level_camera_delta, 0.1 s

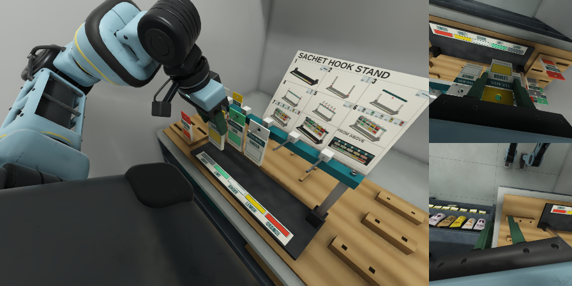R 313 228 -42, 0 100 0, -85 0 52, 32. L -2 234 337, 29 93 24, -62 -1 78, 54. Base. Head 51 41. Camera 1297, 0 66 75, 100 0 0

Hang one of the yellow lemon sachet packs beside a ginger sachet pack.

R500500500 L533506459500500500490 B500500500 E500500
